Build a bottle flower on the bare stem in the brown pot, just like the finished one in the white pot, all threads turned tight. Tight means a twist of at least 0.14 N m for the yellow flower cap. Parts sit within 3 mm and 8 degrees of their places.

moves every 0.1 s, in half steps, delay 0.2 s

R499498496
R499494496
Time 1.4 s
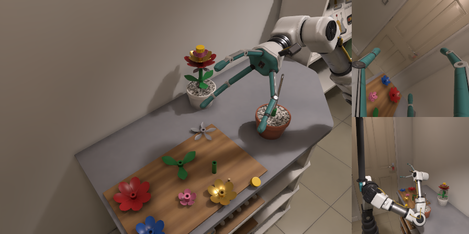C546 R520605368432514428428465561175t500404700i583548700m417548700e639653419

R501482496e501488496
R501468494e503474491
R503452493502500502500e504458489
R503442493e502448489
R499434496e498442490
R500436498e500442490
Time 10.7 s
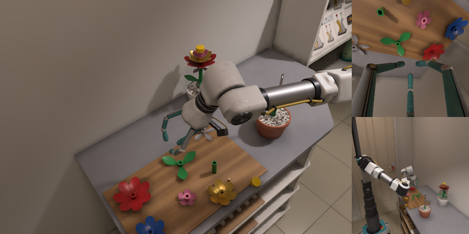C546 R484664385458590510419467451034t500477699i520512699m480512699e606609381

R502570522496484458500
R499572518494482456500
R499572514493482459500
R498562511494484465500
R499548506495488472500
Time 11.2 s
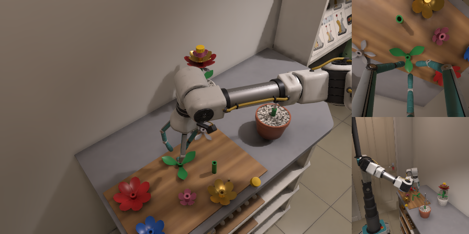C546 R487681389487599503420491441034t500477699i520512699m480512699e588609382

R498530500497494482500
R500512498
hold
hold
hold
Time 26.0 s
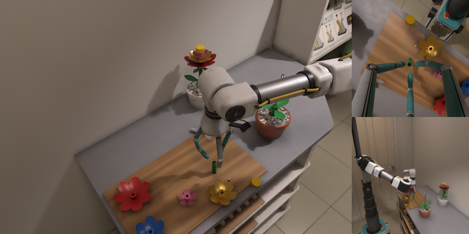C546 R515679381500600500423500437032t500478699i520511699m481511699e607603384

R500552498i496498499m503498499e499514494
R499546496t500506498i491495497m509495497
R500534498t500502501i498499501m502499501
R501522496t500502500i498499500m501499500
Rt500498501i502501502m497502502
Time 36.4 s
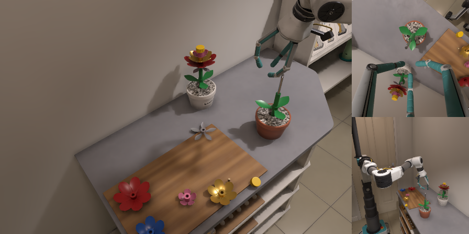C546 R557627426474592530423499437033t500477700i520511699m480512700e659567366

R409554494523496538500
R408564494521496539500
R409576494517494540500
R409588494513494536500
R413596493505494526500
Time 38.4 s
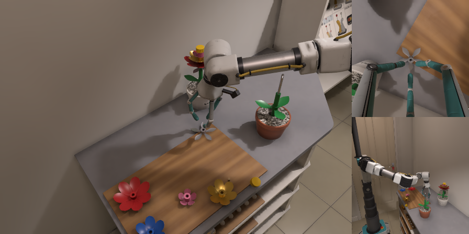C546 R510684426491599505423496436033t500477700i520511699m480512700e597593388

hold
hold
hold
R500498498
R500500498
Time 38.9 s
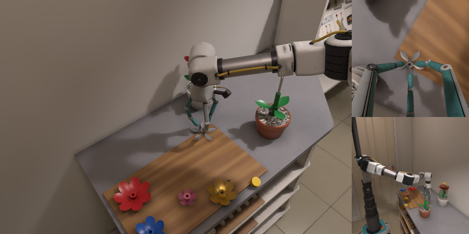C546 R509687426500600500423500436033t500477700i520511699m480512700e592594388

R500512500
R500526500t500502500i499499500m502499500
R500532500t500505499i495497499m506497499
R500528500t500502500i498499500m502499500
R500518498t500502499i498499499m502498499
R500512498t500506499i494497498m507496498
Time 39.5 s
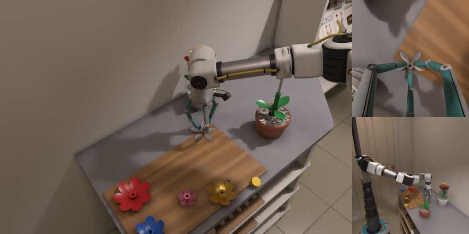C546 R509692426500600500423500437027t500480699i517510699m483510699e590597387

Rt500504500i497499500m502499500
R499504496t500502500i497498500m503498500
Rt500505498i493496498m507496498
Rt500508497i489493496m512493496
hold
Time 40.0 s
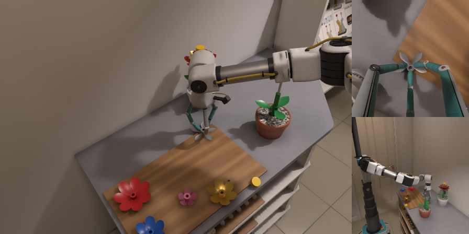C546 R509694426500600500423500437019t500484699i514508698m487507699e590598387

Rt500508498i488493496m511494496
Ri488494496
hold
Rm511495496
hold
hold
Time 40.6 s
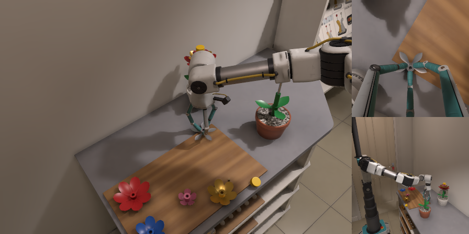C546 R509694426500600500423500437015t500486698i513507698m489506698e590598387

R502482498e499488504
R502464498
R504434499
R510410498
R522388496
R534378496
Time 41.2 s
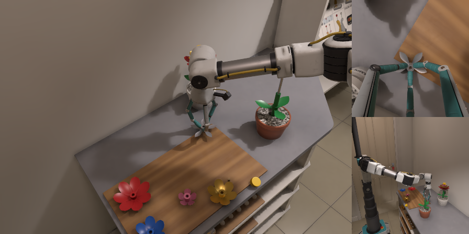C546 R510686427500600500423500437015t500486698i513507698m489506698e592593388

R544374496
R552374497e558446506
R558376496e558444504
R564380497
R568384496
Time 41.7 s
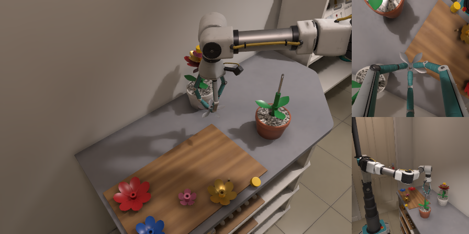C546 R519659427499600501423500437015t500486698i513507698m489506698e605582390

R575388497
R581392496
R587398497i489492496m512496496
R597406495
R603416496
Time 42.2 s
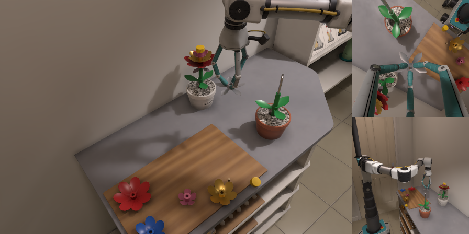C546 R536636426499600501423500437015t500486698i513507698m489506698e620573388

R615436495i487493495m510494496
R619458497
R617488495
R607512495
R582524495
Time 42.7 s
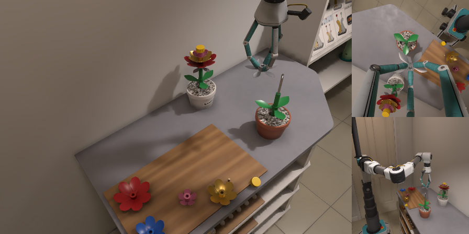C546 R560624426499600501423500436015t500486698i513507698m489506698e639569380

R556524496
R528516497500500498500
hold
R501500496
hold
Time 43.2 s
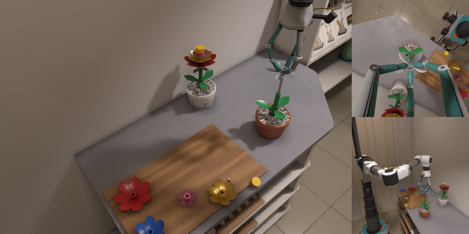C546 R572629426500600500423500436015t500486698i513507698m489506698e648569375

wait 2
R499500496
R497504496i487494495
R497506496
R500508498
R500508498
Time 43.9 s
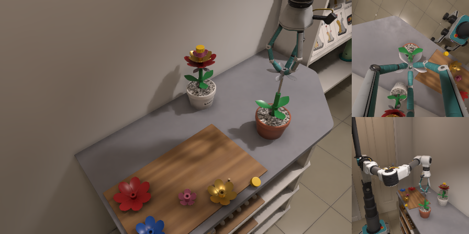C546 R572629426500600500423500437015t500486698i513507698m489506698e648569375

R500508498
R499504496
hold
R499498496
hold
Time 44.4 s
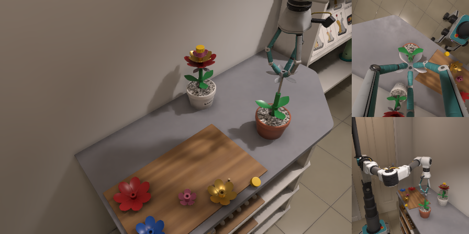C546 R572631426500600500423500437015t500486698i513507698m489506698e648569375

hold
R499508496
R499520496
R501536496
R502548498
R499558496
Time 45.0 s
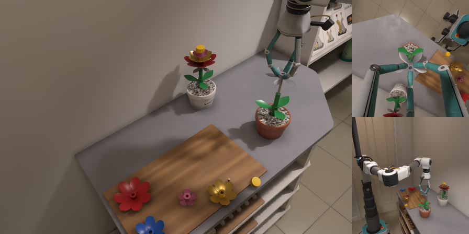C546 R572635426500600500423500437015t500486698i513507698m489506698e648570375

R500562498
R499556496
R499544496
R499528496
R499516496
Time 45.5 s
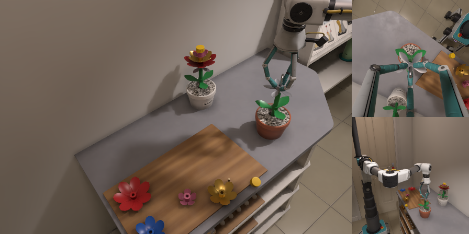C546 R572647426500600500423500437015t500486698i513507698m489506698e648572374

hold
hold
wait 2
Rt500503499i493496498m506498498
Rt500499500i500500501m500500501
Ri501501500m499500500
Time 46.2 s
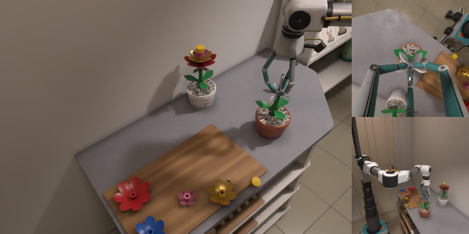C546 R572650426500600500423500437016t500485698i513507698m489507698e648572374

R500498498t500499500i501501500m499501500
Rt500499500i501501499m499501499
hold
R501490496t500495500i504502500m495503500
R501478496t500495501m494503501
R499454496t500495501i504502501m495503501
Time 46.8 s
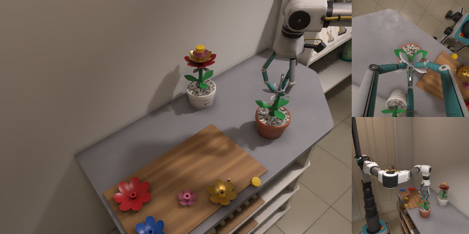C546 R572650426500600500423500437020t500483698i515509698m487508698e648572374

R499430496m497502501
R499410496i502501501e500482502
R500400498t500499500e497478505
R492410491505500503500
R476430482512500510500
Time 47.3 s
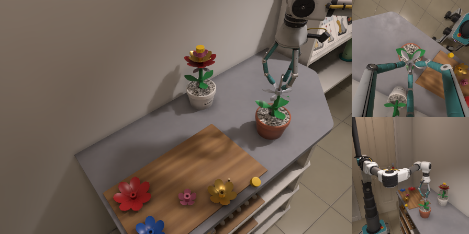C546 R572638426500600500423500437032t500478699i520511699m480511699e648569374

R457456467521500516500
R437478454529500523500
R416496442530500529500
R401508437526498532500m499500500
R392518432519498529500
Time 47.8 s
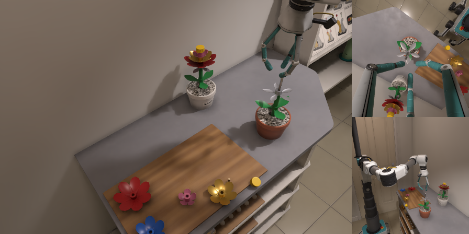C546 R563626422490599513422501437033t500477699i520511700m480511699e653568371

R388522433511498525500
R387528435504498520500
R385532437497498515500
R387534437494498511500e434520542
R387538437492496510500
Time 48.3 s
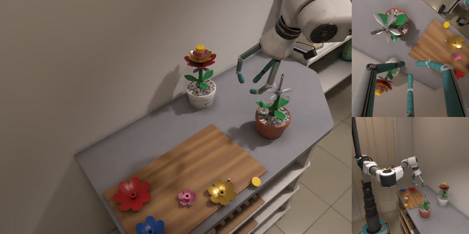C546 R539631409472593524424493436034t500477699i520511700m480511700e647571375

R389538439492496512500
R389540439495498515500
R392544440495498519500
R393548438498498523500
R396550440499496527500
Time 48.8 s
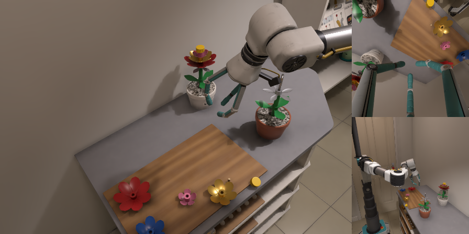C546 R514639396464591518426483435034t500477699i520511700m479511700e630577384

R398552439498496533500
R398554439496496535500
R400556439496496533500e461564497
R398558441492494522500
R396558444489494504500
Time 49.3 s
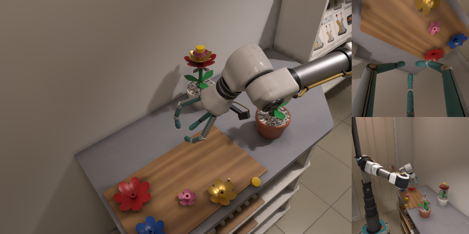C546 R490651383445582515432467434034t500477699i520511700m479511700e619591385

R397556449485496486500
R404552454486498470500
R411548457489498461500
R415548458490498457500
R420550460492498455500
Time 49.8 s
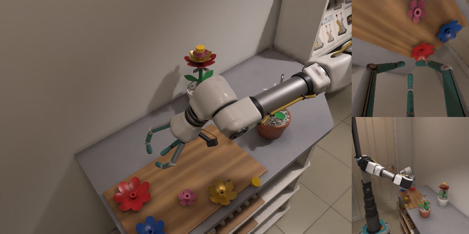C546 R469664372449586506433464435034t500477699i520511700m479511700e591598387

R422554461494500454500
R426560463496500454500
R435566465498500454500
R448562473499500460500
R466554480500500467500
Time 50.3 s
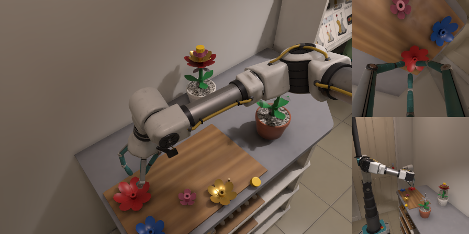C546 R454677364480598500424485436034t500477699i520511700m479511700e554597378

R484538489502500477500
R495520495e463498476
hold
hold
hold
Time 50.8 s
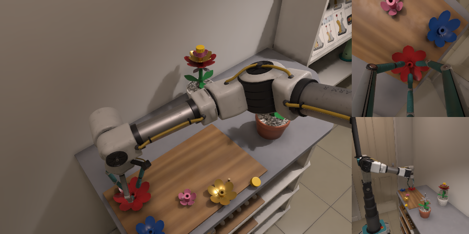C546 R449687361500600500423500436034t500477699i520511700m479511700e540598369

hold
R498512498
R498524498t500502500i498499500m502499500
R498530498t500504499i494497498m506497498
R498526498t500501500i498499500m502499500
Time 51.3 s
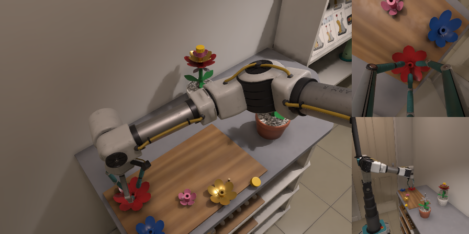C546 R449688361500600500423500436034t500477699i520511700m479511700e539598369

R500520498t500501500i498499500m502499500
R500514498t500505499i494497499m506497499
R500508498t500504500i497498500m503498500
R500504498t500499501i501500501m499501501
Rt500501500i497498500m503498500
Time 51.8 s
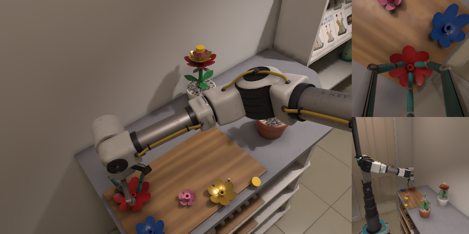C546 R449693361500600500423500436020t500482698i514508698m486508698e539601367

Rt500508498i490494497m510494497
Rt500508498i490495497m510494497
Rt500510497i488493495m512494495
Ri488493495m512494495
Rt500508497
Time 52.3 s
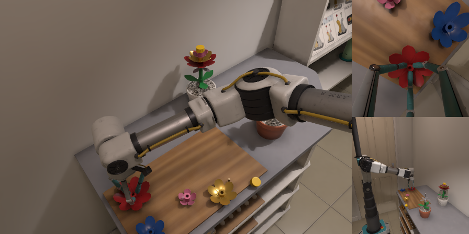C546 R449694361500600500423500436016t500484699i512507699m488507699e539601367

hold
hold
R502482498
R502464498
R511438502
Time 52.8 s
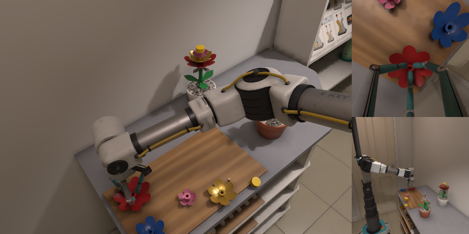C546 R449694361500600500423500436015t500485698i512507699m488506698e539601367

R522418508
R544404520e545452547
R565400531e565448555
R580402538e577452557
R589408543e587452555
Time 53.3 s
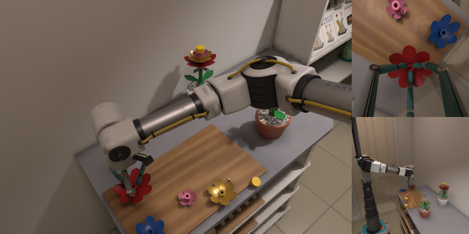C546 R454679364500600501423500436015t500485698i512507699m488506698e547593376

R593414544
R594416548m512495496
R598422547
R600424547
R600426549
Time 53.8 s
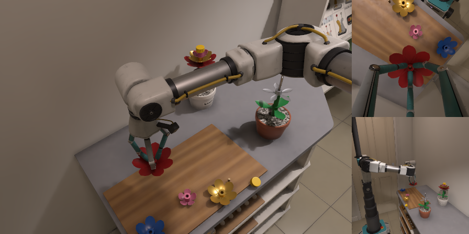C546 R473660374499600501423500436015t500485698i512507699m488507698e567583387

R603428551
R603432551
R605434550e603466510
R605436552e600466504
R607438552e606464499
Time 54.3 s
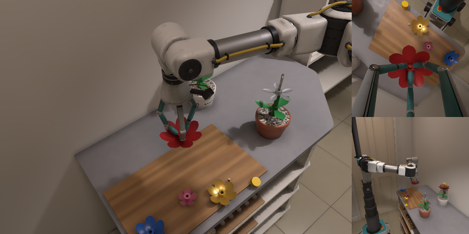C546 R495645386499600501423500436015t500485698i512507699m488507698e589576391

R609440551
R609444553
R611448553
R612452555
R614454555t500507498i487493495m512496496
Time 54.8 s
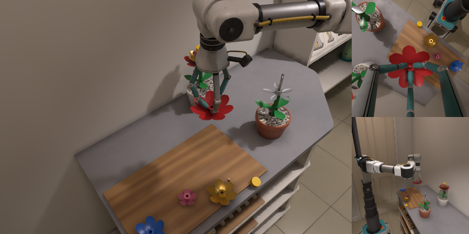C546 R518633398499600500423500436015t500485698i512507699m488507698e612570390

R614458555
R616466556
R616474558
R618482558e581492463
R616492558e576492462
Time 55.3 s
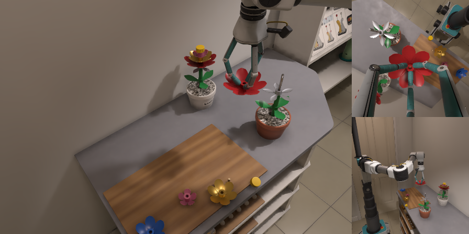C546 R543624411499600500423500436016t500485698i512507699m489507698e632568384

R609506553
R598520547
R575526535
R553524523
R528514511
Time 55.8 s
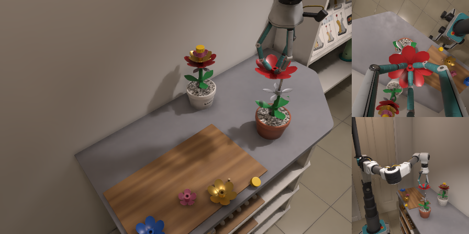C546 R567625423500600500423500436016t500485698i512507699m489507698e646567376

hold
R502500498
hold
hold
hold
hold
